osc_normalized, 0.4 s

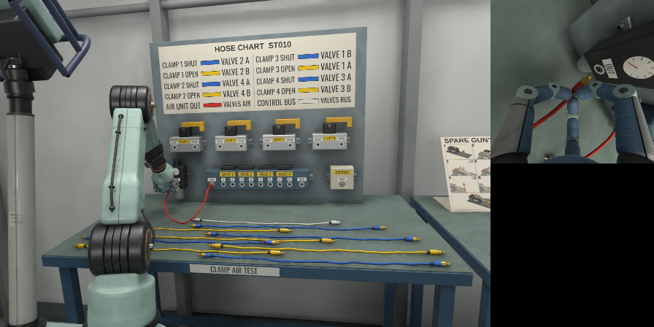R 609 134 90, 63 -1 -78, 37 -88 31, 8, tips 0 -10 133, 14 8 130, -8 6 133. Base. Camera -706 -402 463, 97 16 -19, 15 -99 -4

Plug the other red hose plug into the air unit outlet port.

[0.019, -0.001, -0.001, 0.004, -0.006, -0.007, 1.00, 0.000, 0.000, 0.000, 0.000, 0.000, 0.000, 0.000, 0.000, 0.000, 0.000, 0.000, 0.000]
